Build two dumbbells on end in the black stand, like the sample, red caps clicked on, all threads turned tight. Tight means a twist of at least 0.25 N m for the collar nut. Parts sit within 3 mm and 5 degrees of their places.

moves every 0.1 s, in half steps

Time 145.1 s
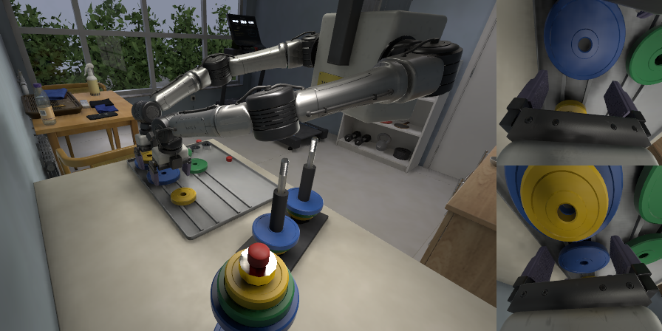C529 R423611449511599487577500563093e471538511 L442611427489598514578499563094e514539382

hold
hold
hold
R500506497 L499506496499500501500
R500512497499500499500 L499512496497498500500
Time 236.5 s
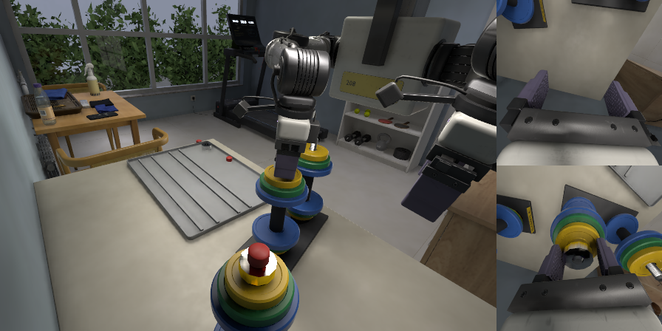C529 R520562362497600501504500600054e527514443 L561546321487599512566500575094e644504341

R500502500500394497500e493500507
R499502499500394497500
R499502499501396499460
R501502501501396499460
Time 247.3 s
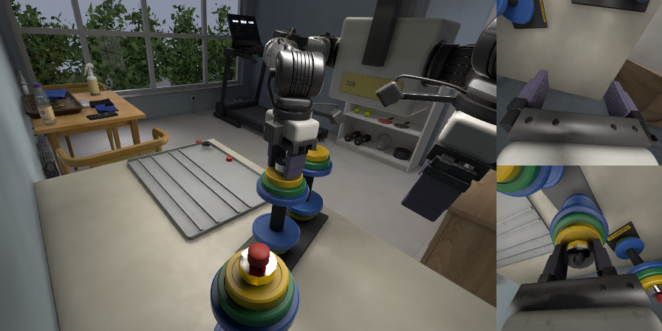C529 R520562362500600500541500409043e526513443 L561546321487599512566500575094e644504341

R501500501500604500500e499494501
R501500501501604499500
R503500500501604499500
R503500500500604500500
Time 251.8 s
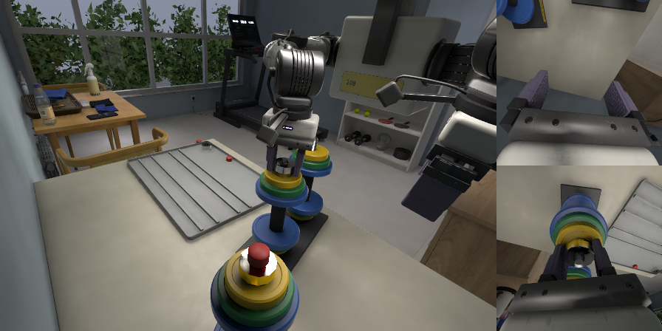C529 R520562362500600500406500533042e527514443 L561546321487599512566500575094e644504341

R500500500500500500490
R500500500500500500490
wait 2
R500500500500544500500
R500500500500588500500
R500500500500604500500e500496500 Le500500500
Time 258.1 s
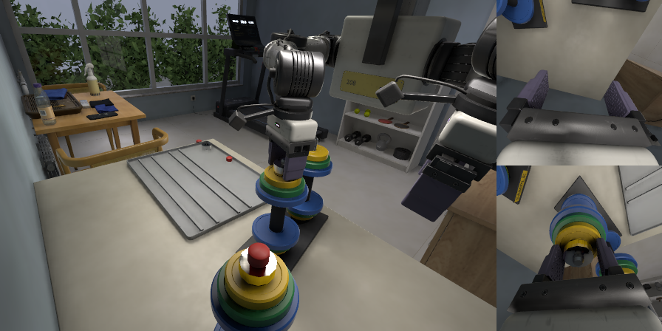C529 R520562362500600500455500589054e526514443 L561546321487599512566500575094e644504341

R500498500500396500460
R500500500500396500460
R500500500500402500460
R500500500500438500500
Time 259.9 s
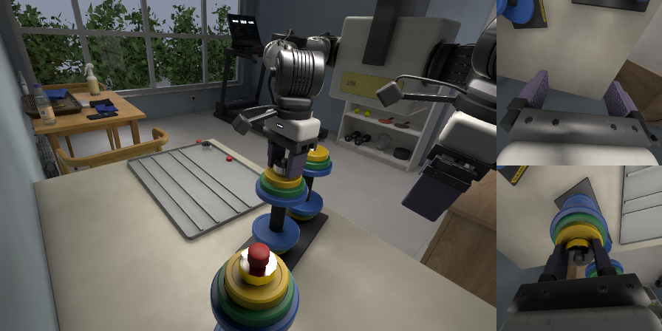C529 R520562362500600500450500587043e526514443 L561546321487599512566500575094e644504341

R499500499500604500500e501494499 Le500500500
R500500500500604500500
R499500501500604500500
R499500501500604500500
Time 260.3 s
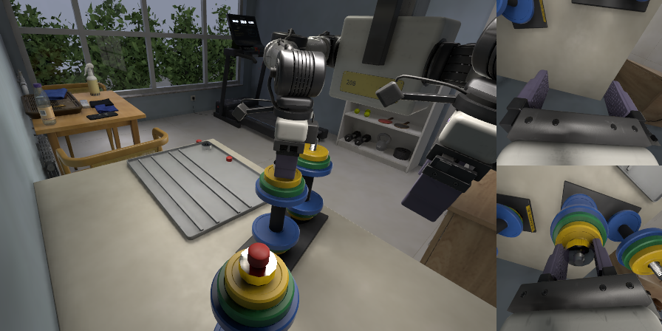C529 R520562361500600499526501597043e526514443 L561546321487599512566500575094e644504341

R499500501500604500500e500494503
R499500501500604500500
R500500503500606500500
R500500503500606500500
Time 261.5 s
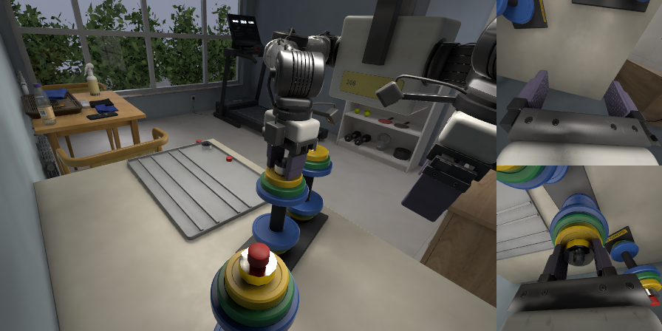C529 R520562362500600500550500413043e527513443 L561546321487599512566500575094e644504341

R501500501501604499500
R504500502500604500500
R504500502500604500500e499492499
R503500500501604499500
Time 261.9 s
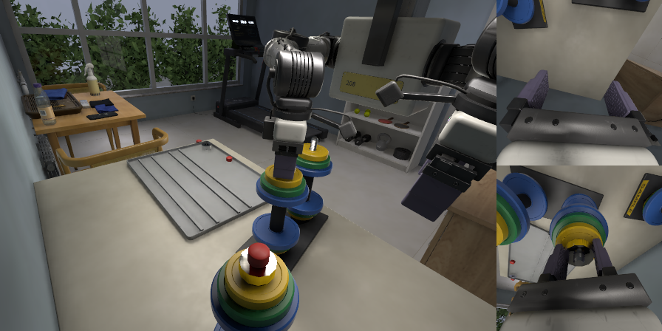C529 R520563362500600500474500404043e527513443 L561546321487599512566500575094e644504341

R503500500501604499511
R504500502500604500500
R503500500500596500500
R501500499501560499500
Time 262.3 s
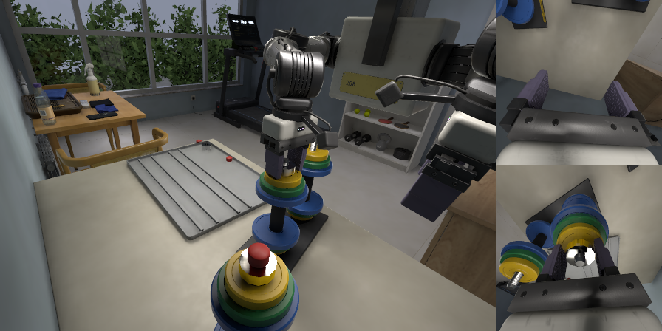C529 R520563362500600500414500448052e527513443 L561546321487599512566500575094e644504341

R501500499501522499500
R501500501500504500500
hold
hold
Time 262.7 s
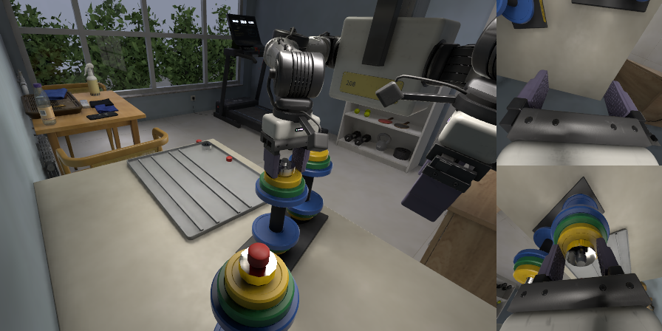C529 R520563362501600500410501457054e527513443 L561546321487599512566500575094e644504341

R499500499
hold
hold
hold
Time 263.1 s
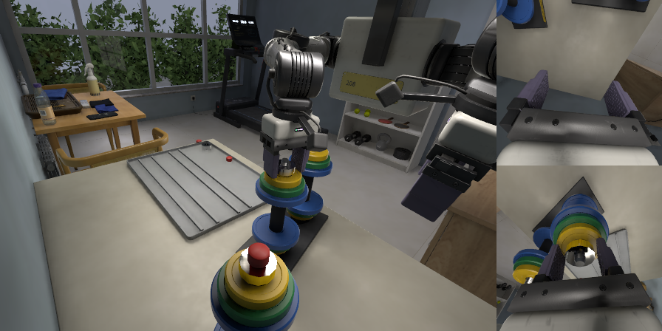C529 R520563362501600500410501457054e527513443 L561546321487599512566500575094e644504341

R500500500500456500500e501492501
R500500500499412501500
R500498500499396501500
R500500500500394500500
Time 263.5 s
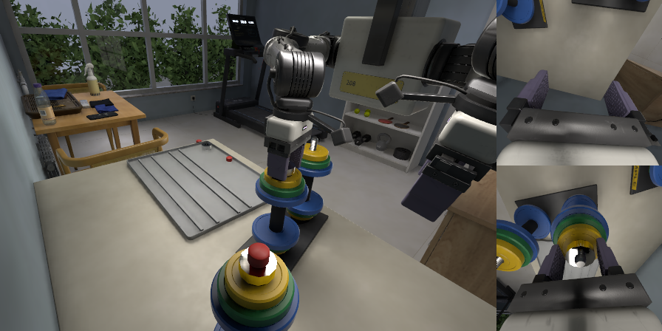C529 R520563362500600500451500413054e526512443 L561546321487599512566500575094e644504341

R500500500501394501500
R500500500500394500500e501496499
R500500500500396500500
R499498501500396500500
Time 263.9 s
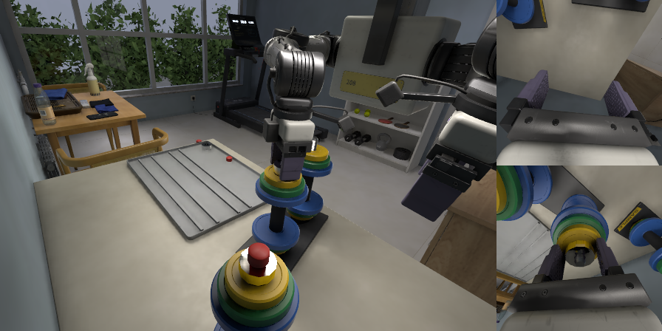C529 R520562362500600500528500404054e527512443 L561546321487599512566500575094e644504341

R501500501500394500500
R500500500500394500500
R500500500500394500500
R500500500500394500500e501496501
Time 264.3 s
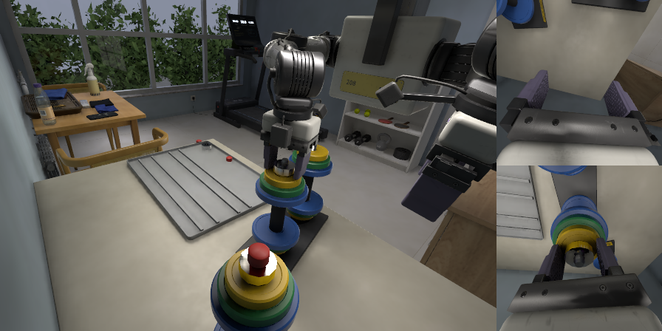C529 R520562362500600500588500453054e526514443 L561546321487599512566500575094e644504341

R500500500500394500500
R500498500500394500500
R501500499500394500500
R500500500500396500460
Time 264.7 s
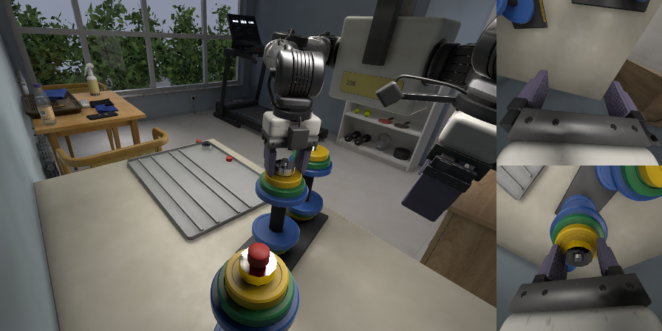C529 R520562362500600500595500531054e527514443 L561546321487599512566500575094e644504341

R500498500500396500460e500496500 Le500502500
R500498500499402501460
R500498500499438501500
R500502500500478500500
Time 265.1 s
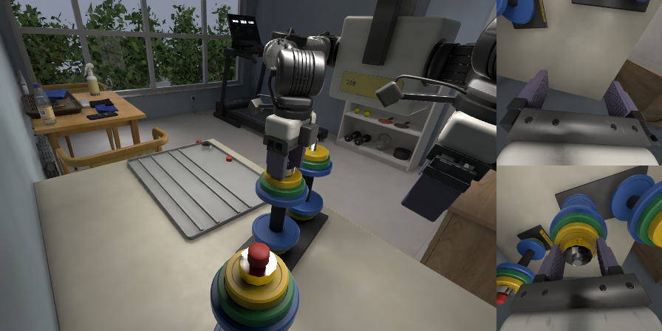C529 R520562362500600500564500577054e526514443 L561546321487599512566500575094e644504341

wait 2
R500500500500500500460
R501500501500500500490
R501500501500500500490
R501500501500500500490
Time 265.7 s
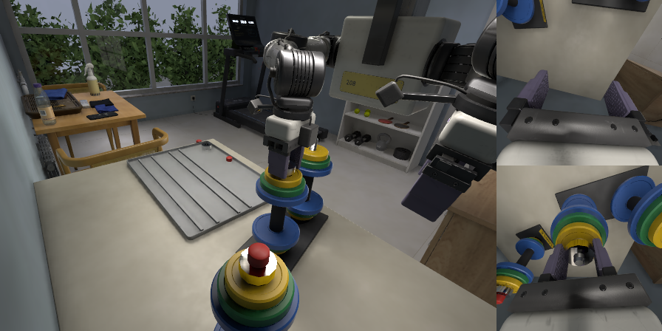C529 R520562362500600500563500577043e526514443 L561546321487599512566500575094e644504341

hold
R501500501500508500500
R501500501500546500500
R501500501500584500500
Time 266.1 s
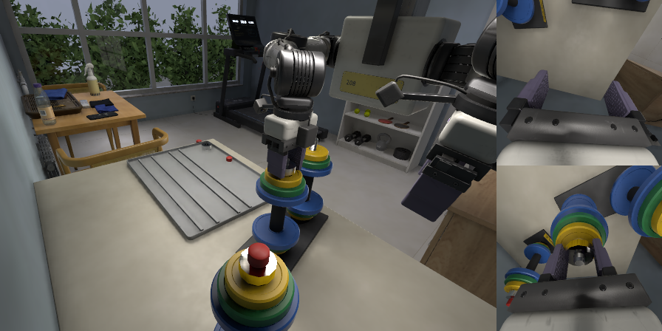C529 R520562362500600500579500561043e526514443 L561546321487599512566500575094e644504341

R501500501500602500500e501494499 Le500498500
R500500500501606499500
R501500501501608499500
R501500501500608500500
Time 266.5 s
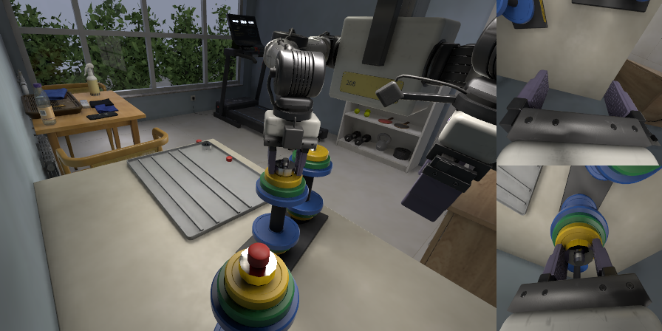C529 R520562361500600500599500487043e527514443 L561546321487599512566500575094e644504341

R501500501500606500500e499496501
R500500503501606499500
R501500501501606499500
R501500501500604500500e500492500
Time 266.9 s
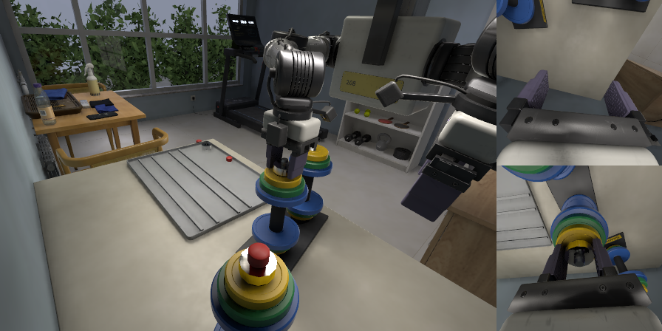C529 R520562362500600500561500421043e526514443 L561546321487599512566500575094e644504341

R500500500500464500500
hold
R500500500
hold
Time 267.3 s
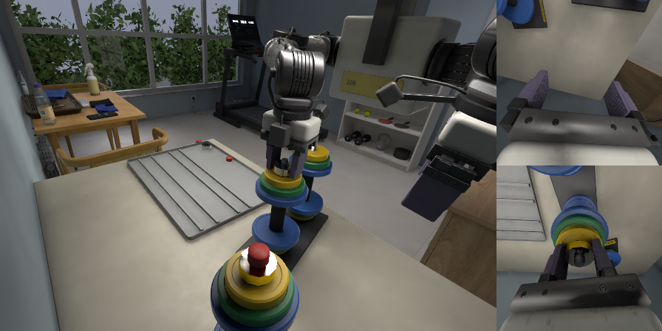C529 R520562362500600500579500439042e527513443 L561546321487599512566500575094e644504341

hold
R500500500499516499500
R500500500499532499500
R500500500500538500500
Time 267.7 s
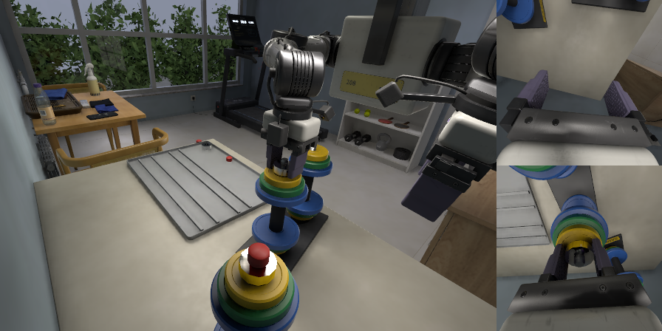C529 R520562362500600500570500428042e526513443 L561546321487599512566500575094e644504341

R501500499500538500500
R500500500500538500500
R500500500500538500500
R500500500500540500500
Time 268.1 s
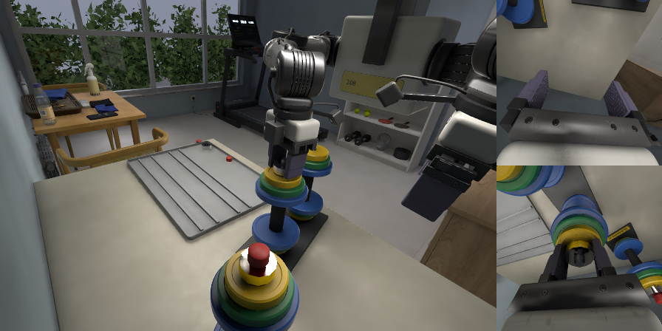C529 R520562362500600500548500412042e526513443 L561546321487599512566500575094e644504341

R500500500500538500515
R500500500500526500500
hold
hold
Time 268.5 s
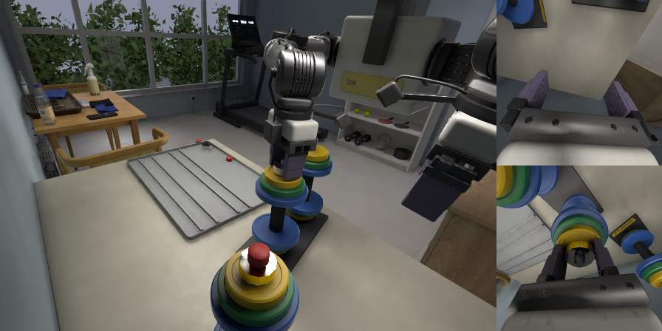C529 R520562362500600500536500407051e526513443 L561546321487599512566500575094e644504341

hold
hold
R500500500
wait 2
R500486500
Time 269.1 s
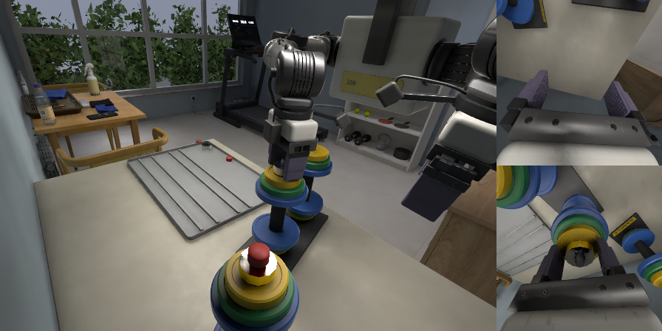C529 R520562362500600500535500406057e526513443 L561546321487599512566500575094e644504341

R499470501
R498450504
R494442511
R486454532500498500500e456466532
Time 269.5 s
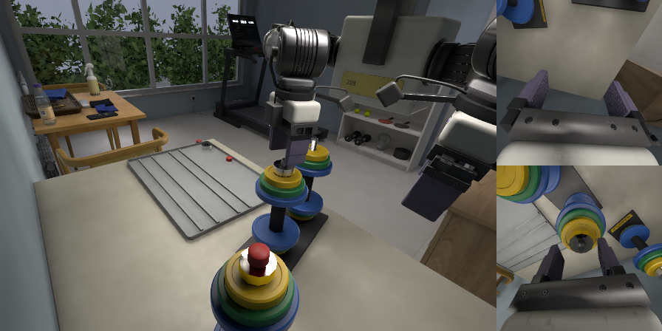C529 R520553363500600500535500406057e525508445 L561546321487599512566500575094e644504341

R476478554500496500500e430472553
R465504581500494500500
R459524600500494497504
R454540610500494497500
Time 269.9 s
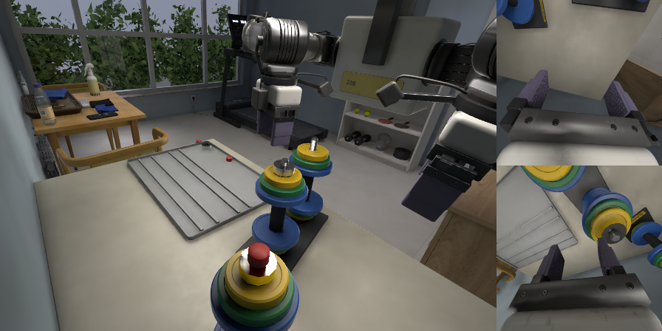C529 R513552379500600499538499408057e506505461 L561546321487598512566500575094e644504341

R454544610500492500500e419514607
R454548610501492499500e431514606
R454548610501492499500
R452548611501494499500
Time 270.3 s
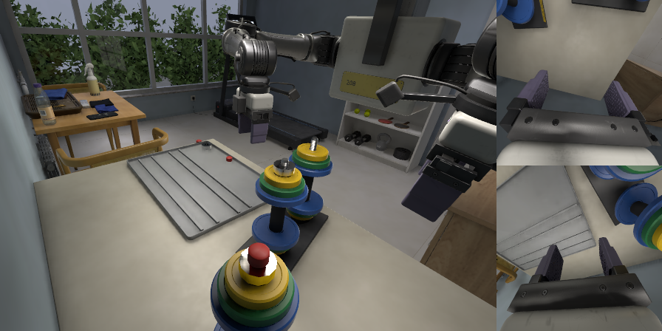C529 R503562403500600499543499410061e490509484 L561546321487598512566500575094e644504341

R452548611501494499500
R454548610501492499500e467518606
R454546610500492500500e474516608
R454544610501494501500e481518607
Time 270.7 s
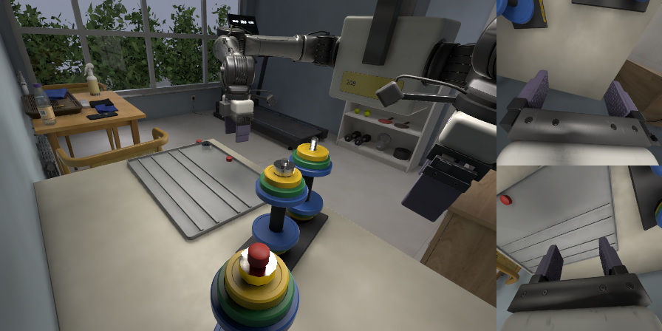C529 R493572427500600499548499412061e483514508 L561546321487598512566500575094e644503341

R454548610501494501500e488516603
R454548610500492500500
R454544610501492499500
R453544608501494499500
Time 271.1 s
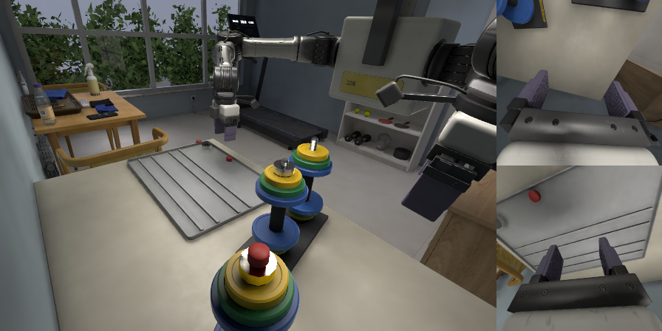C529 R483582451500600499553499415061e482518531 L561546321487598512566500575094e644504341

R454546607500494500500
R455546608500492500500e520510596 L500500500
R454546610500492500500e523504587
R453546608500494500500
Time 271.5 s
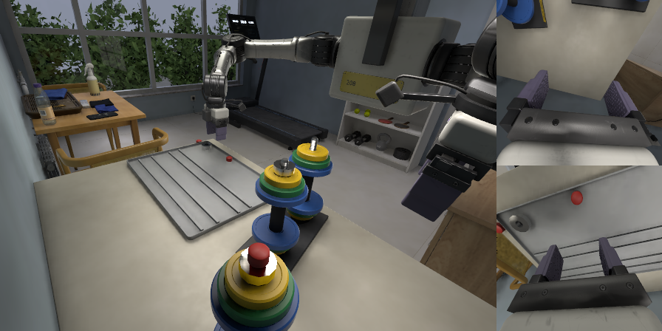C529 R473592475500600499558499418061e486520551 L561546321487598512566500575094e644504341

R454546607501494501500
R457548604501492501500
R459550597500492500500
R465552578
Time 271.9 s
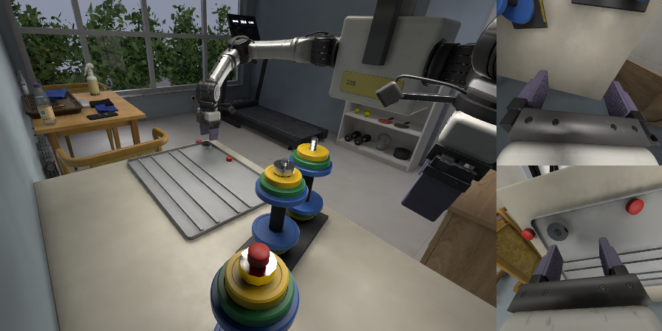C529 R463603497500600499562499422061e492523566 L561546321487598512566500575094e644504341

R476552554500498500500
R489542526
R497528511
R497514503
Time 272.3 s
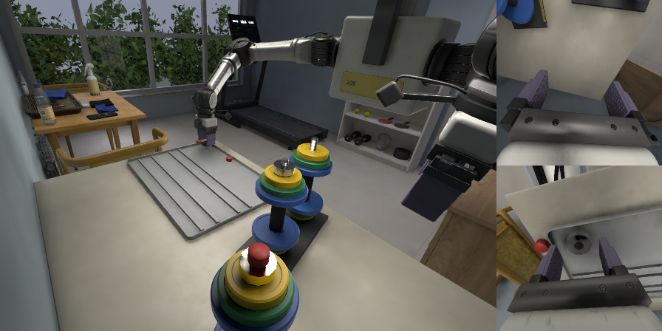C529 R460612505501600499563499422061e493525568 L561546321487599512566500575094e644504341

hold
hold
hold
hold
R500506497501498501500
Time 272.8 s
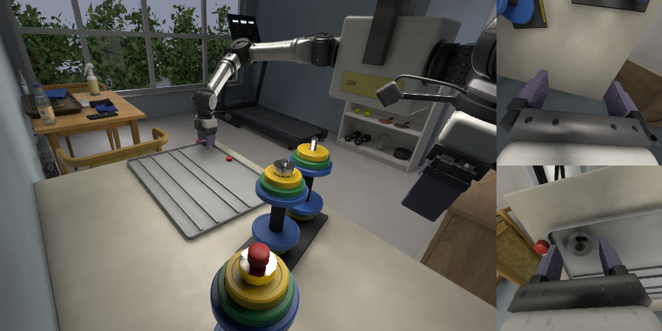C529 R459613505500600499563499422061e493526568 L561546321487599512566500575094e644504341

R500512497
R500518497
R500520500e494502487
R500518500
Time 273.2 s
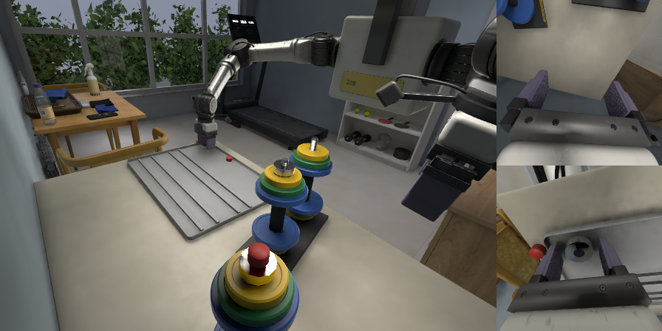C529 R460617505500600500563500423061e492526566 L561546321487599512566500575094e644504341

R500514500
R500512500
R500508500
R500504500
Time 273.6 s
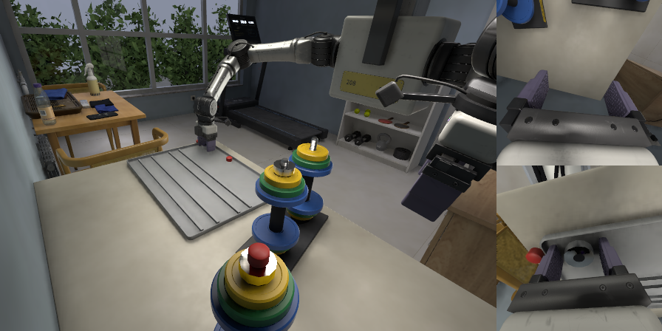C529 R460619505500600500563500423061e492527565 L561546321487599512566500575094e644504341

hold
R500500500500500500460
R500500500500500500460
R500500500500500500460
R500500500500500500460
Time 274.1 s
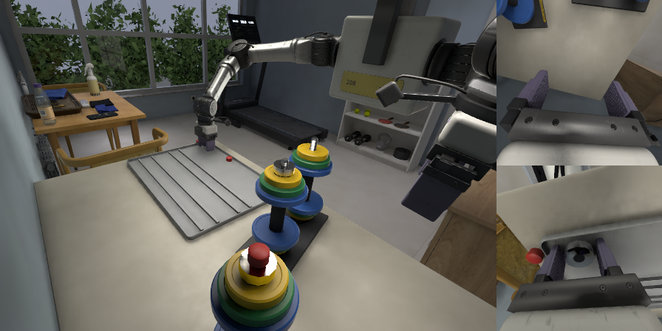C529 R459619505500600500563500423048e492527565 L561546321487599512566500575094e644504341

R500500500500500500460
R500500500500500500490
R500500500500500500490
R500500500500500500490
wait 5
R500486500
